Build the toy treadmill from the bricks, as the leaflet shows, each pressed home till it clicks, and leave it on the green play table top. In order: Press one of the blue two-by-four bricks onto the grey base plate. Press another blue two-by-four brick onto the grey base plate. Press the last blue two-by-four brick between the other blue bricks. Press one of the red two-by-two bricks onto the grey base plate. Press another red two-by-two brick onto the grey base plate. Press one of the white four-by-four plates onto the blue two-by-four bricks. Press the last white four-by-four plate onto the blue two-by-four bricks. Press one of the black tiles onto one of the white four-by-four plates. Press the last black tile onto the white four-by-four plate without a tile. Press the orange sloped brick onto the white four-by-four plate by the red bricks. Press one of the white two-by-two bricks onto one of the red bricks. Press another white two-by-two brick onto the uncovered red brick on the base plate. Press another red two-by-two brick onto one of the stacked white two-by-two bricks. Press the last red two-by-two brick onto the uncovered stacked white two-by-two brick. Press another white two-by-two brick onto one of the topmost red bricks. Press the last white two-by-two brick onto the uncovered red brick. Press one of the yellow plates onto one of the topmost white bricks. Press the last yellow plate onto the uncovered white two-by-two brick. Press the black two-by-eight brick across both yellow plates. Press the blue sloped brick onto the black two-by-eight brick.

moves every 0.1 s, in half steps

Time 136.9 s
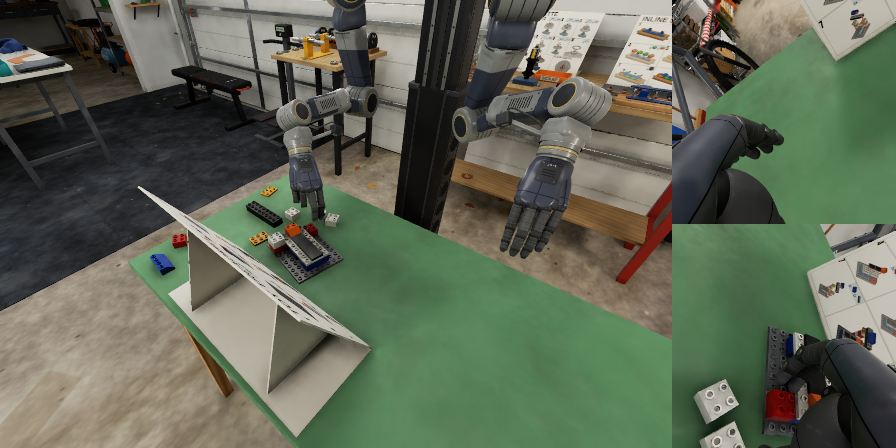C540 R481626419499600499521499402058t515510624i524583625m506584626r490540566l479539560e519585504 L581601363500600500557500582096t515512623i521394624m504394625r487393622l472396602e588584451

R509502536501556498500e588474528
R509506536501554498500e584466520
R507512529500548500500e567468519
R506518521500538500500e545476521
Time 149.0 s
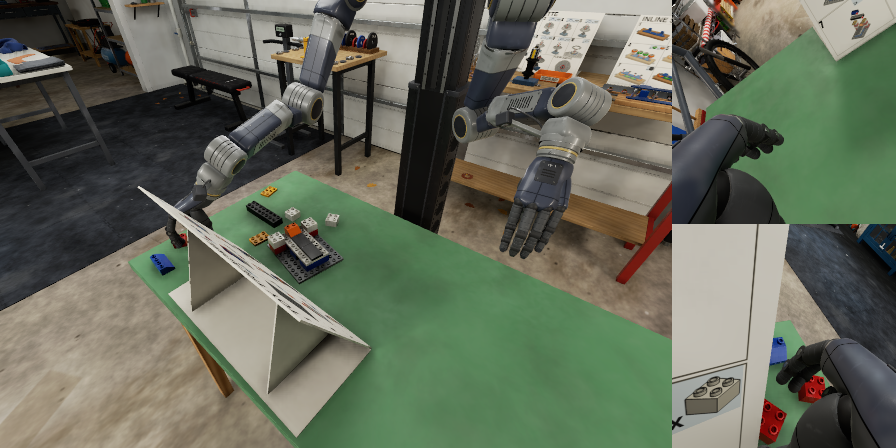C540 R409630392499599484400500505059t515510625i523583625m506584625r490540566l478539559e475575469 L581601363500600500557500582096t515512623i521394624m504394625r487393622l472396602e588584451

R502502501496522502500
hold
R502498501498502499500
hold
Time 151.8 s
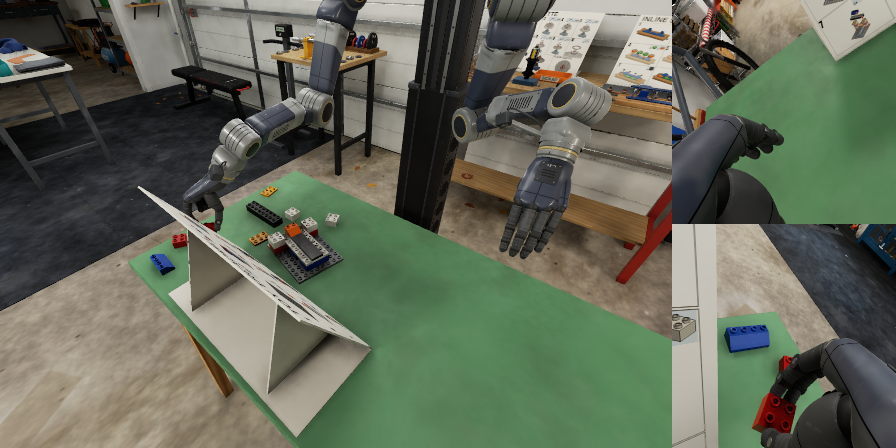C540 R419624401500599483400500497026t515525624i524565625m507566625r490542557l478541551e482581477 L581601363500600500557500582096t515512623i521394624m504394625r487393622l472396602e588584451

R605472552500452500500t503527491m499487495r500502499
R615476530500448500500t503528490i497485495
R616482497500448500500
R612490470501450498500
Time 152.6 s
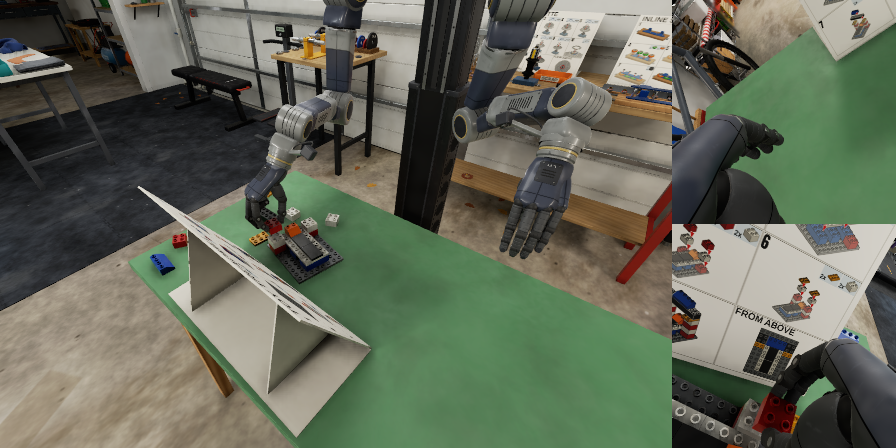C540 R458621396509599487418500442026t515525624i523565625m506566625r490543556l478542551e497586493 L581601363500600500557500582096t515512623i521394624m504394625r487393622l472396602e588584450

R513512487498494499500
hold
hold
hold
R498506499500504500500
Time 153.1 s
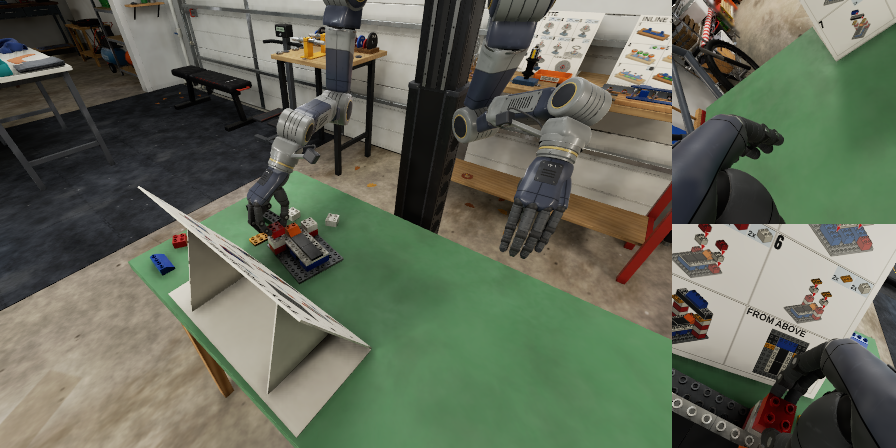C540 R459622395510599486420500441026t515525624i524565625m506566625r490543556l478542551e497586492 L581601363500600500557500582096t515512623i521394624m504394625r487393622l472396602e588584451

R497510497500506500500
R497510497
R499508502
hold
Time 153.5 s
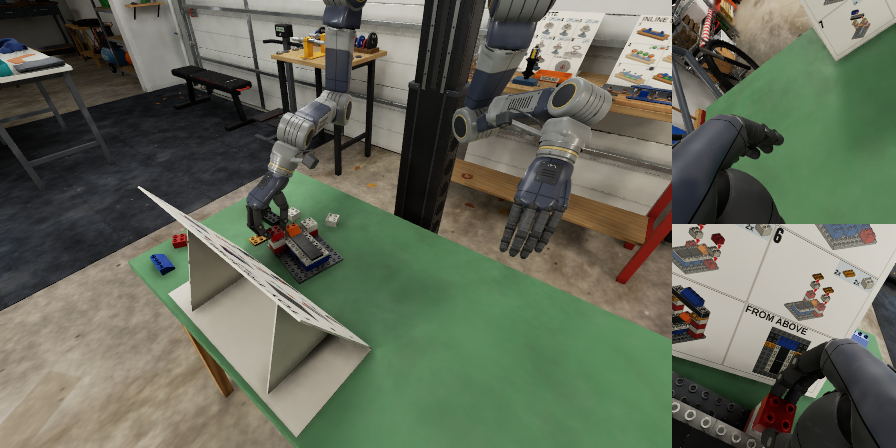C540 R458624394510599486418500443026t515525624i524565625m506566625r490543556l478542551e496586492 L581601363500600500557500582096t515512623i521394624m504394625r487393622l472396602e588584451

hold
R502500501
hold
Rt503530490i498484495m500487495
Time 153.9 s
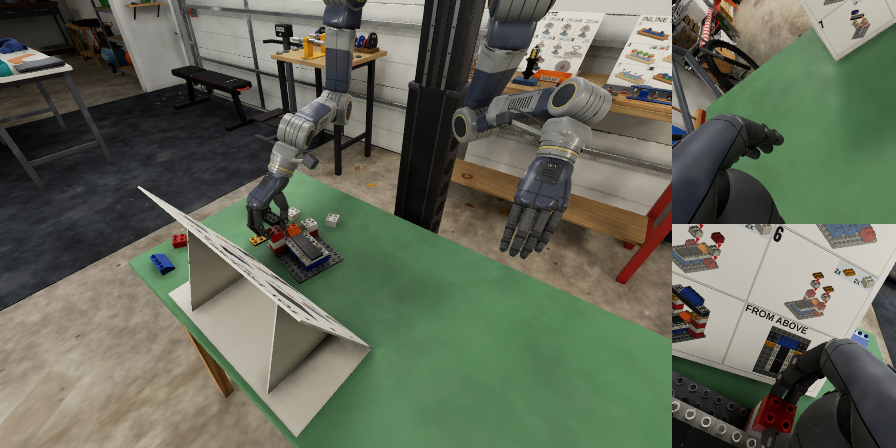C540 R458625394510599486418500443026t515525624i524565625m506566625r490543556l478542551e496586492 L581601363500600500557500582096t515512623i521394624m504394625r487393622l472396602e588584451

R500504503t503532488i498483494m500485494
R500508503t503533487
R502512504
R503516505501500498500i497483494
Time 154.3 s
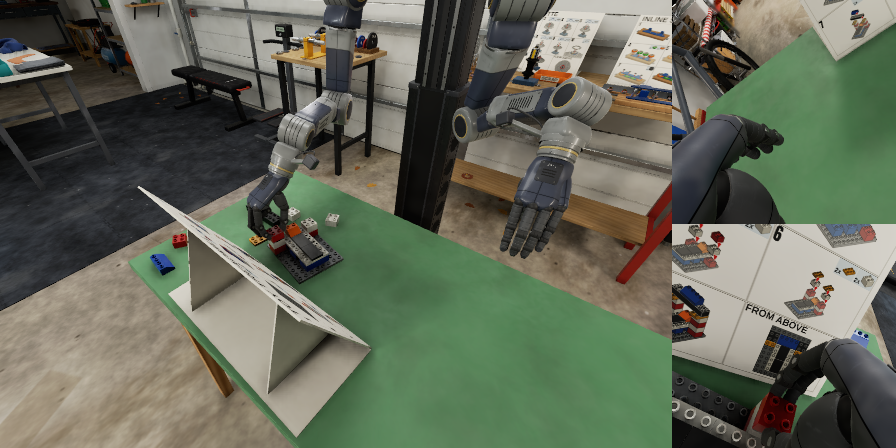C540 R458625394509599485418499443025t515525624i525565625m507566625r490543556l478542551e496586492 L581601363500600500557500582096t515512623i521394624m504394625r487393622l472396602e588584451

R504522508
R504526508503500497500
R504522508
hold
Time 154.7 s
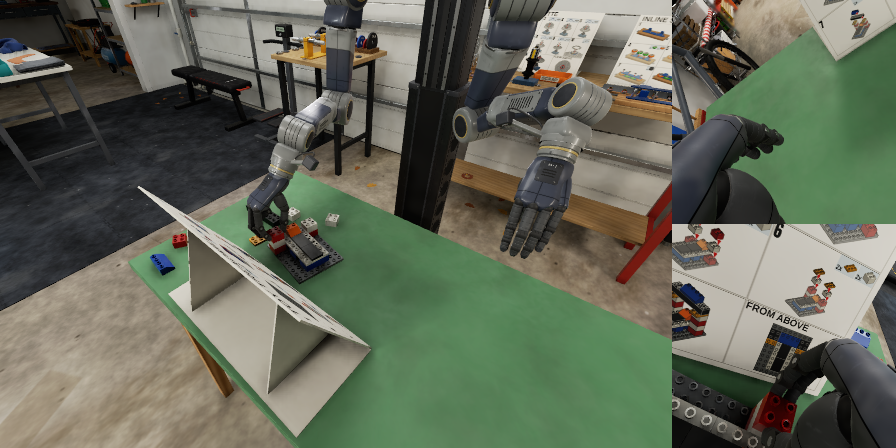C540 R458626394510598485418499443025t515525624i524565625m507566625r490543556l478542551e497586492 L581601363500600500557500582096t515512623i521394624m504394625r487393622l472396602e588584451

hold
R502510504503500500500t502525492i498487496m499488495
R502500501t501509498i499496499m499496499
R500500500t500499500i500501500m500501500
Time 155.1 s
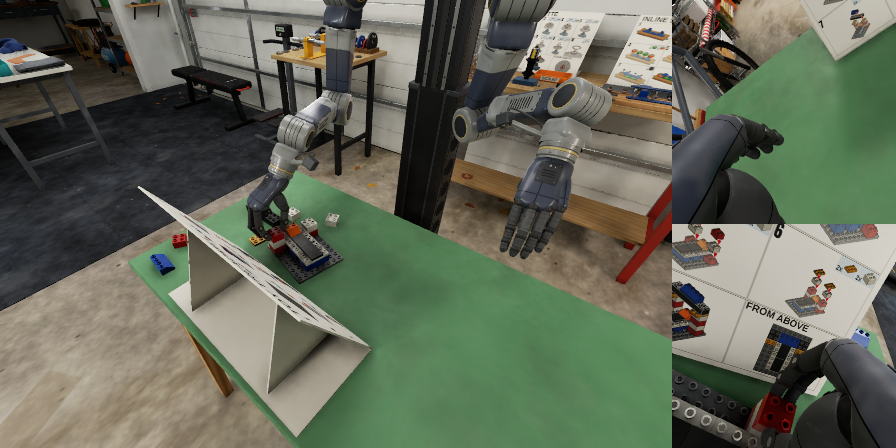C540 R458626394510599486418500443026t515525624i524566625m507566625r490543556l478542551e497586492 L581601363500600500557500582096t515512623i521394624m504394625r487393622l472396602e588584451

R502496501500500500500t500498500i500502500m500502500
R502478501t500498500i500503500m501503500
R499460504t500497500i500504500m500504500
R482460522502502501500t500490500i500512500m500511500r500498504l500498503
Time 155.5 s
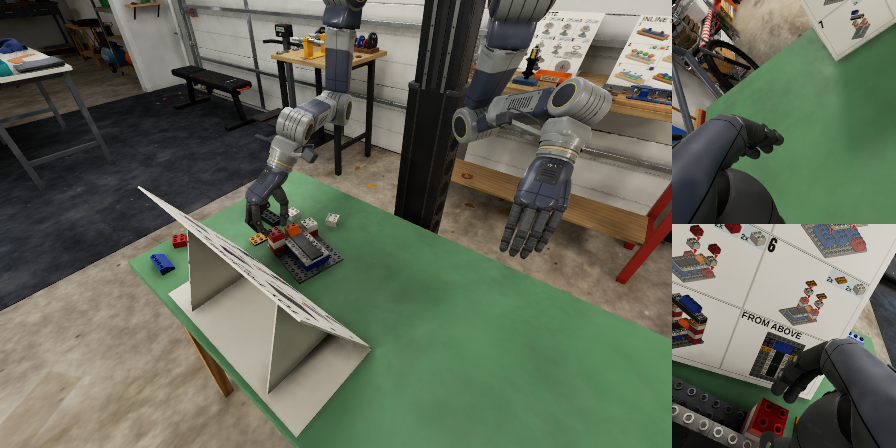C540 R457620395510599486418500443035t515520624i524570625m507571625r490543556l478542551e496586491 L581601363500600500557500582096t515512623i521394624m504394625r487393622l472396602e588584450

R463474542503504503500t500488500i500515500m499514500r500499503l500499503
R435490560503508503500r500498506l501498506
R411498567505512504500m499505500r500500504l501500504
R395504559507514504500r500500504l500500503
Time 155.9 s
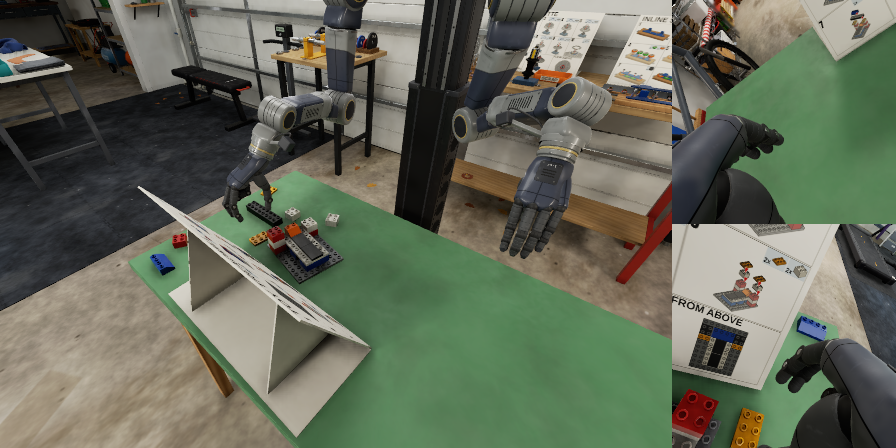C540 R441618407506599489414500449059t515510624i524584625m506583625r490541562l478540557e498587494 L581601363500600500557500582096t515512623i521394624m504394625r487393622l472396602e588584451

R387510547509514505500r500500502l500500502
R382514527509516505500r500500502e446490474
R382518509509516505500r500500502
R381520490509516505500l501500501
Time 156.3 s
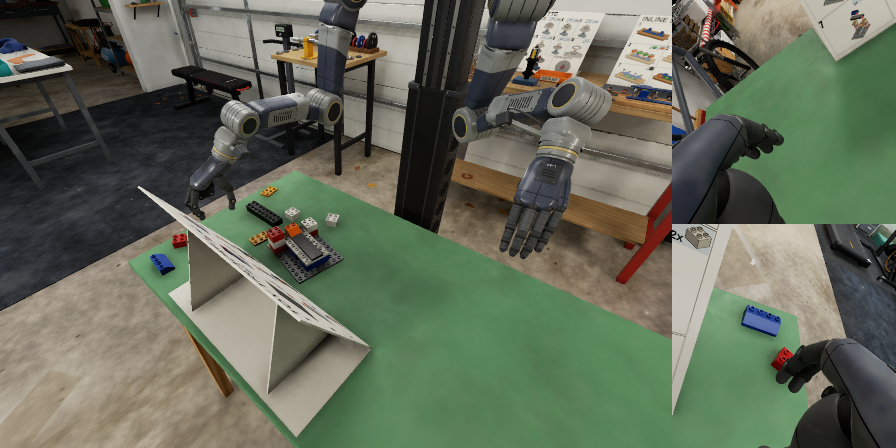C540 R415622412503600495409501459059t515509624i524584625m506584625r490541565l478540558e487584488 L581601363500600500557500582096t515512623i521394624m504394625r487393622l472396602e588584450

R385522476506514505500r500499501
R403524467506512505500r500499501l500499501
R425526462505510504500
R451526468
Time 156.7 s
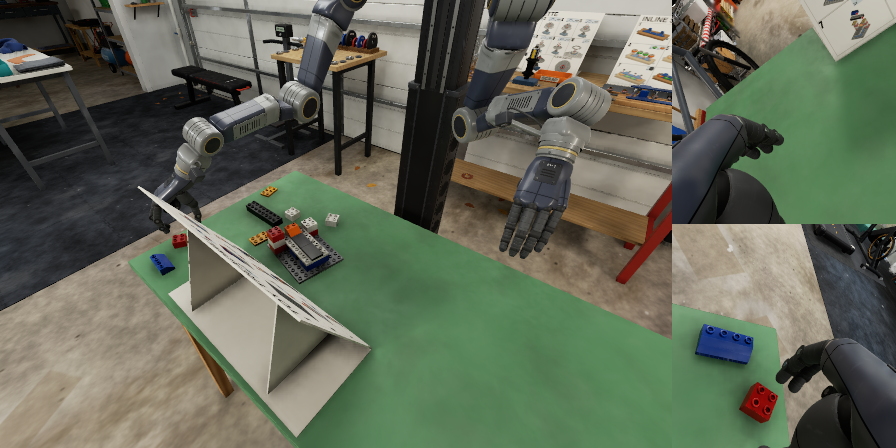C540 R395628405501600500406501467059t515509624i524584625m506584625r490540566l478539560e471576476 L581601363500600500557500582096t515512623i521394624m504394625r487393622l472396602e588584451

R472524477500502503500
R490514490500502503500
R500502497
Rl501500500
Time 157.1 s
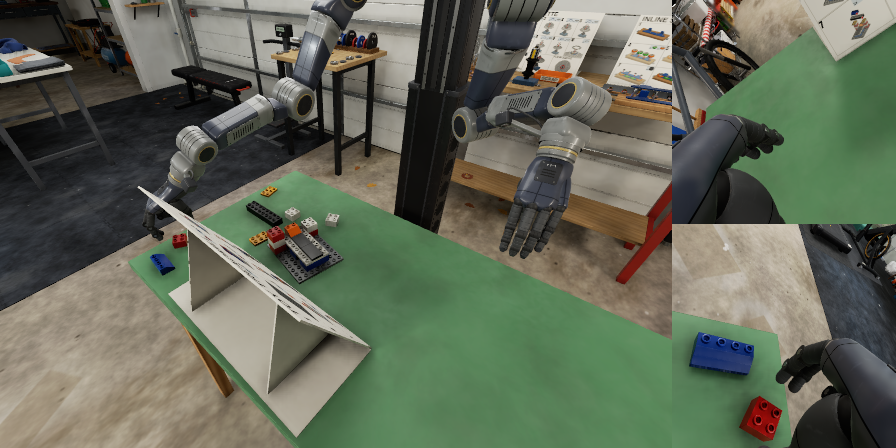C540 R392631403500600500405500468059t515509624i524584625m506584625r490540566l478539560e468572472 L581601363500600500557500582096t515512623i521394624m504394625r487393622l472396602e588584451

hold
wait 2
R503500500
hold
hold
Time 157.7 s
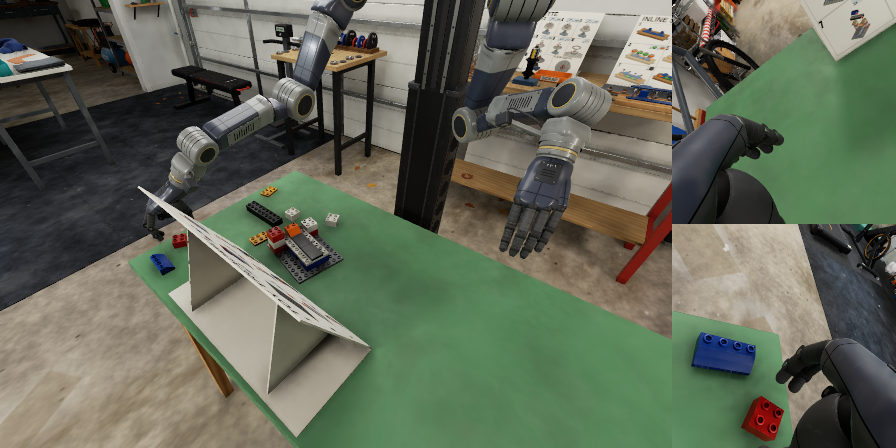C540 R393631403500600500405500468059t515509624i524584625m506584625r490540566l479539560e468573472 L581601363500600500557500582096t515512623i521394624m504394625r487393622l472396602e588584451

hold
R500514500t500510500i500491500m500492500
R500526500t500513500i500487500m500488500
R502526501t500512500i500488500m500488500
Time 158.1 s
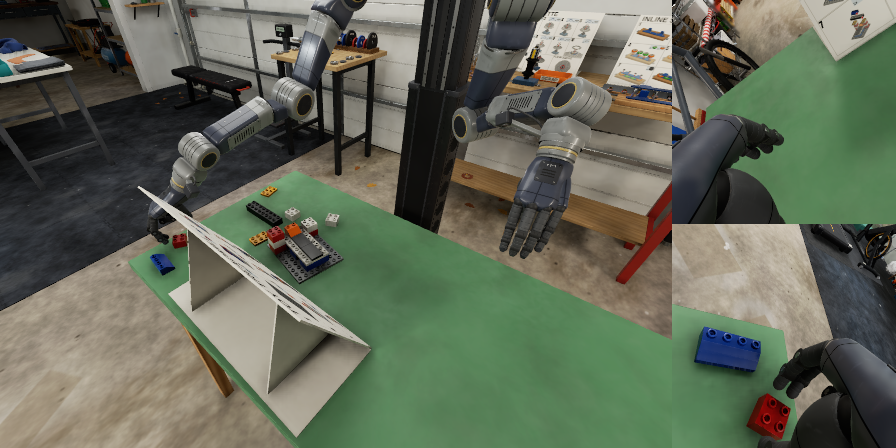C540 R393635402500600500405500468040t515519624i524574625m506574625r490540566l479539560e468572471 L581601363500600500557500582096t515512623i521394624m504394625r487393622l472396602e588584451

R502516501t500510500i499488500m500488500
R502508501t500509500i500495500m500495500
Rt500502500i500495500m500495500
Rt501509497i499495498m500495498r500500499l500500499
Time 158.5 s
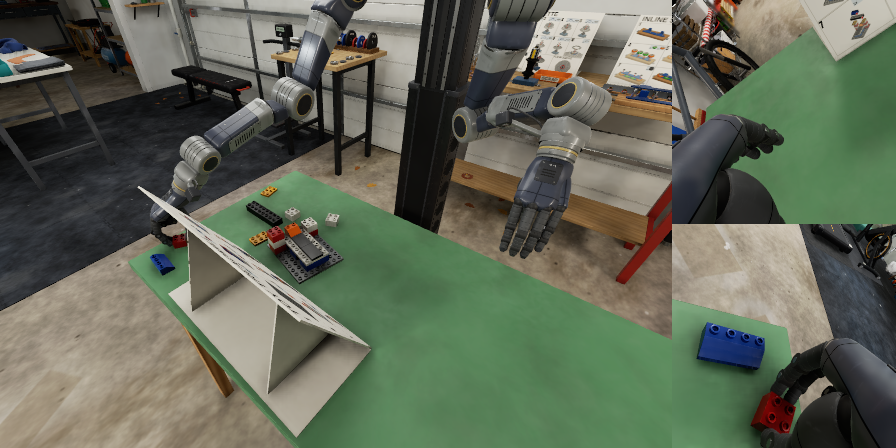C540 R393636402500600500405500468028t515524625i524567626m506567626r490540566l479539560e468572471 L581601363500600500557500582096t515512623i521394624m504394625r487393622l472396602e588584451

R500500503t502522493i498488497m500489496r500500497l500500497
R500490503t504533487i498484494m499485493
R500478503t503532488i498485495r500500497l501500497
R502466501t503533487i498483494m499483493r500500497
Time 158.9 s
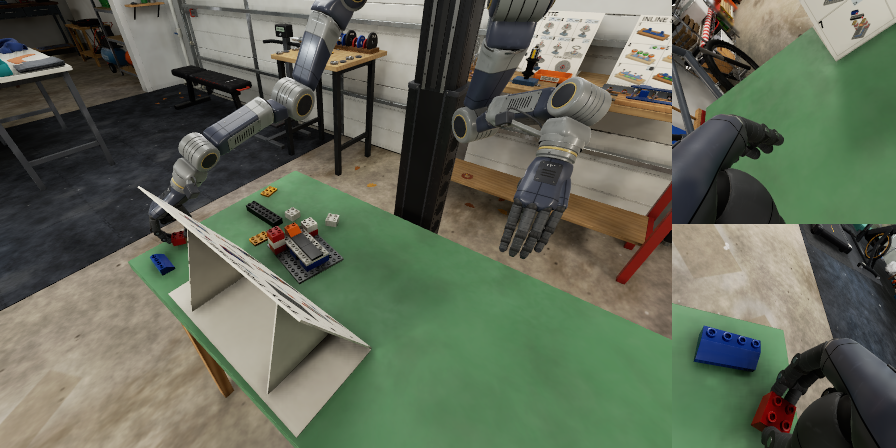C540 R393634403500600500405500468025t515526624i524566625m506566625r490540562l479539556e468572472 L581601363500600500557500582096t515512623i521394624m504394625r487393622l472396602e588584451

R502460501t503533488r500500497l501501498
R502472501r500500497l500501498
hold
Rt503530489i498484495m499485494r500501497l500500498
Rt503528490i498485496m499486495l500501498
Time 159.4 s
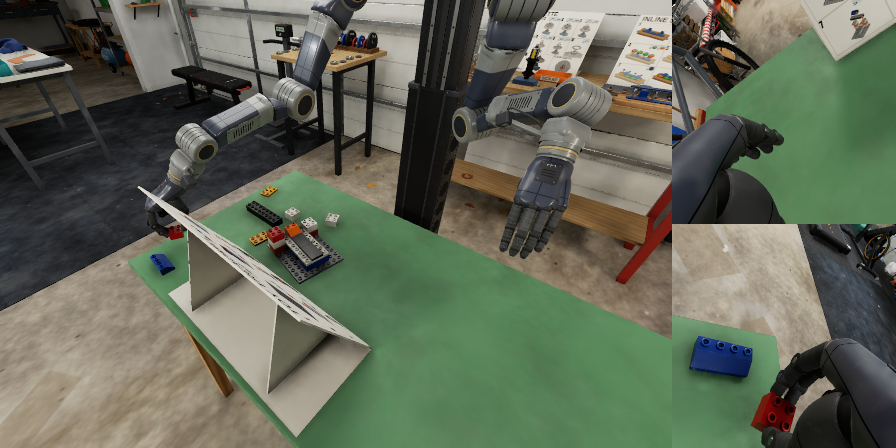C540 R393629403500600500405500468025t515526624i524566625m506566625r490540559l479540554e468573472 L581601363500600500557500582096t515512623i521394624m504394625r487393622l472396602e588584451

R504494501t503526491i498486496m499487495
R519478502500498500500t503525492i498487496r500501499l500501499
R542460503500496500500t502524492m500488495l500501499
R576456505500492500500t502523493i498488497r499501499
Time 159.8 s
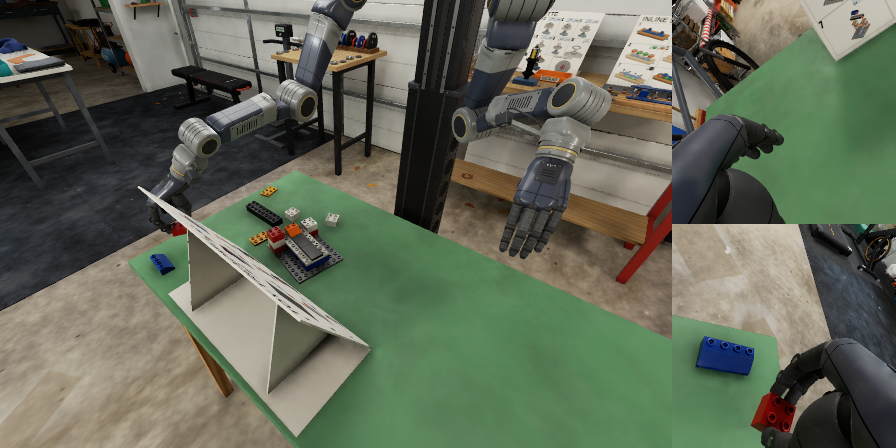C540 R397625403500600500406500467026t515525624i524566625m506566625r490542557l478541552e471575474 L581601363500600500557500582096t515512623i521394624m504394625r487393622l472396602e588584451

R607462508500490500500m500489496r499501499
R622472509501488498500t502524492i498487496m499488495
R625480509501488498500r500501499
R626488508501486498500
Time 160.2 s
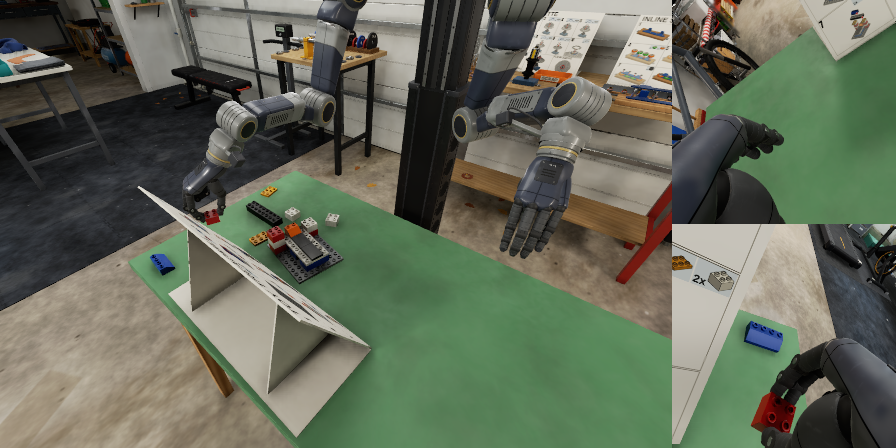C540 R418619404500600500408500460026t515525624i524566625m506566625r490542556l478542551e484583483 L581601363500600500557500582096t515512623i521394624m504394625r487393622l472396602e588584451

R626490508501486498500t503527491i498486496m499487495
R627494509500486497500t503528490i498486495
R627496509500486497500m500486494
R626500510501486498500i498485495
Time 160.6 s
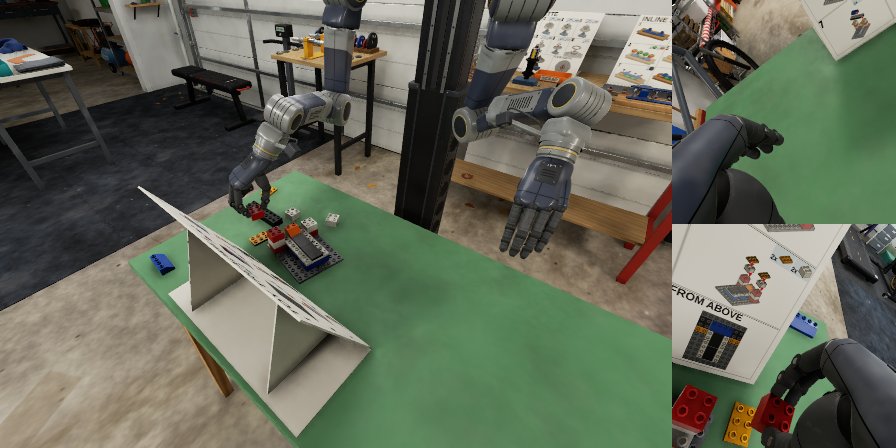C540 R449617406500600500414500449026t515525624i524566625m506566625r490543556l478542551e496586492 L581601363500600500557500582096t515512623i521394624m504394625r487393622l472396602e588584451

R622504509500486500500t503529490
R609510506500490500500t503530489
R590514507501492498500
R563520505t503529490
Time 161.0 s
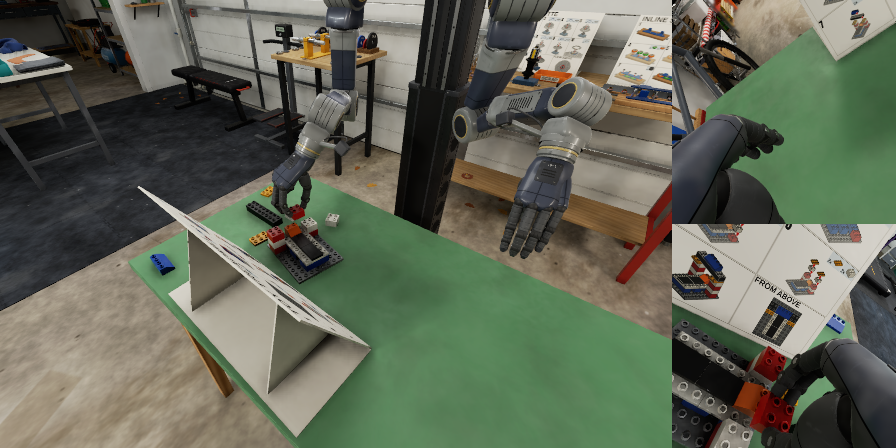C540 R472619408500600500418500443025t515525624i524566625m507566625r490543556l478542551e503587499 L581601363500600500557500582096t515512623i521394624m504394625r487393622l472396602e588584451

R540522505m499486495
R519514502500498500500
hold
Rt503527491i498486496m499487495
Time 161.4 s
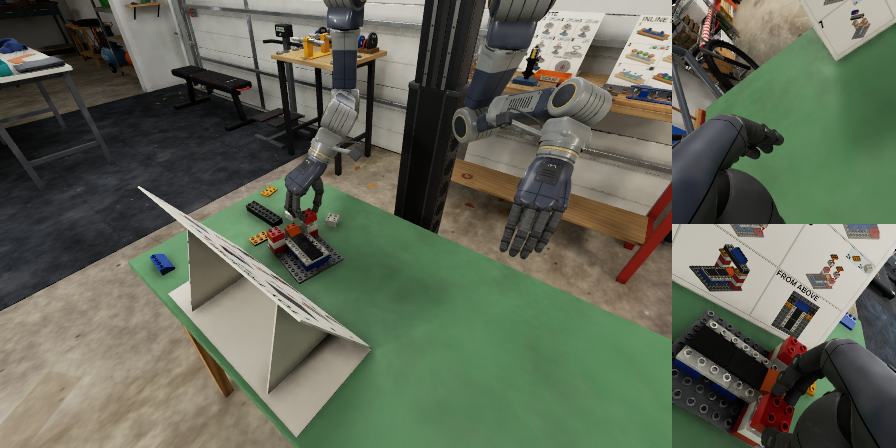C540 R478622408500600500419500441026t515525624i524566625m506566625r490543556l478542551e504587501 L581601363500600500557500582096t515512623i521394624m504394625r487393622l472396602e588584450

hold
hold
Rt502526491i499486496
R500498503i499487496m500488495
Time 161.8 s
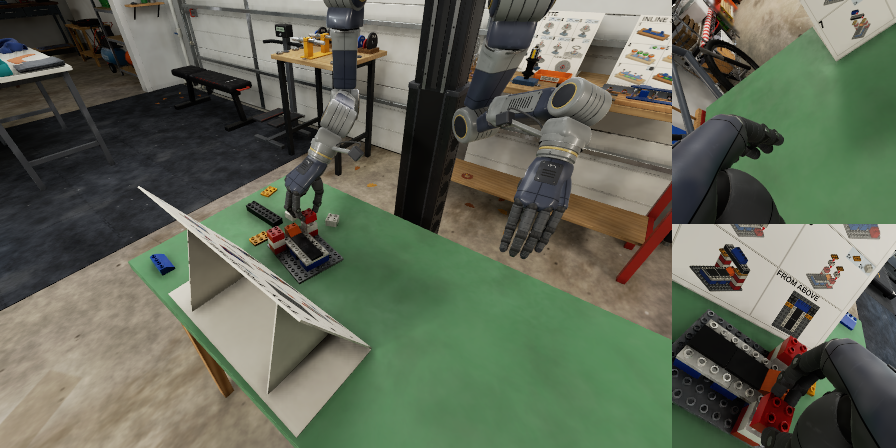C540 R478622408500600500419501441026t515525624i523566625m505566625r490543556l478542551e504587501 L581601363500600500557500582096t515512623i521394624m504394625r487393622l472396602e588584450

hold
hold
R502504504
R502510504499500502500
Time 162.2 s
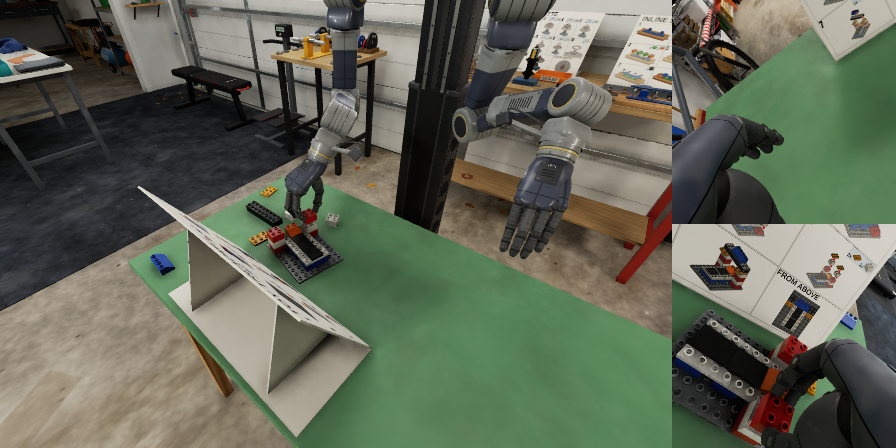C540 R478622408500600500419501441026t515525624i524566625m506566625r490543556l478542551e504587501 L581601363500600500557500582096t515512623i521394624m504394625r487393622l472396602e588584450

R500510503t502525492
R502506501
R502504501
hold
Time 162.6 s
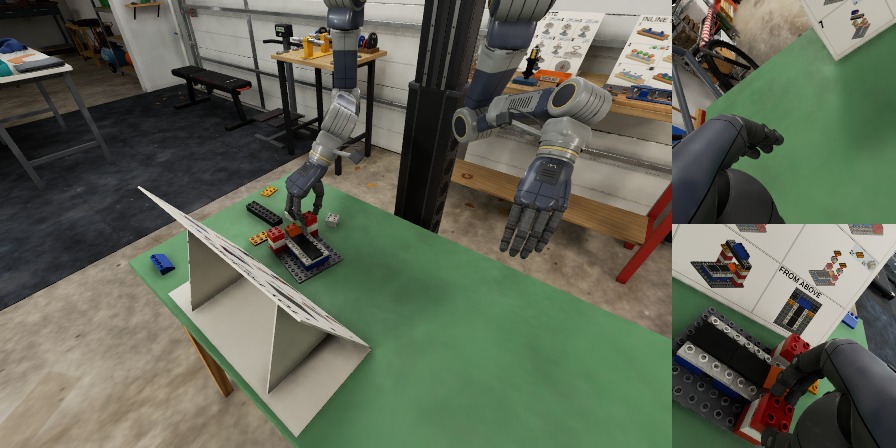C540 R478624408500600500419500441026t515525624i524566625m506566625r490543556l478542551e504587502 L581601363500600500557500582096t515512623i521394624m504394625r487393622l472396602e588584450

R500500503
hold
Rt502530489i498485495m500486494
R500504503t503532488i498483495m500485494
R502508504t503533487i498483494m499484493
R502512504i497483494
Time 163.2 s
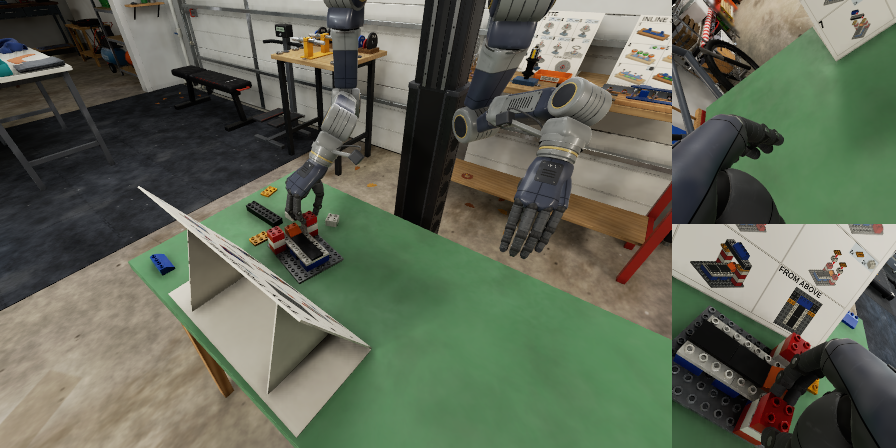C540 R478624408499600500419499441025t515525624i524566625m506566625r490543556l478542551e505587502 L581601363500600500557500582096t515512623i521394624m504394625r487393622l472396602e588584450

R502516507501500498500
R504520508
R502522510503500497500
R502520510
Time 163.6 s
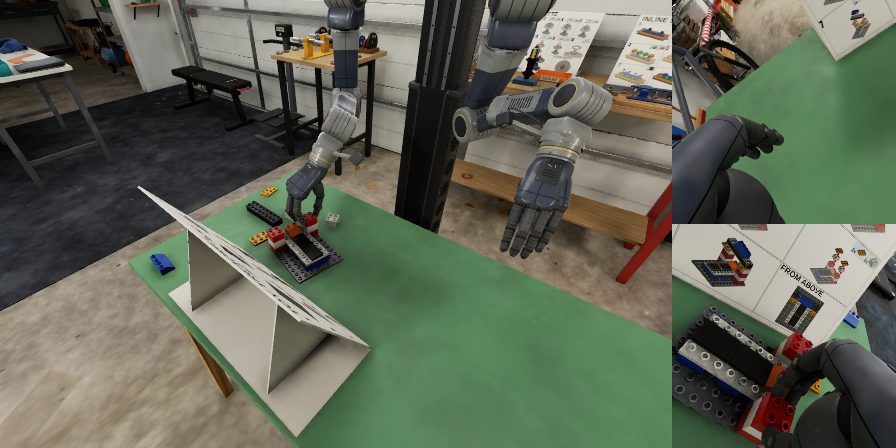C540 R478625408500600499419499441025t515526624i523566625m505566624r490543556l478542551e505587502 L581601363500600500557500582096t515512623i521394624m504394625r487393622l472396602e588584451

hold
hold
R501508506503500500500t501517495i499491497m500492497
R500500503t500499500i500499500m500499500
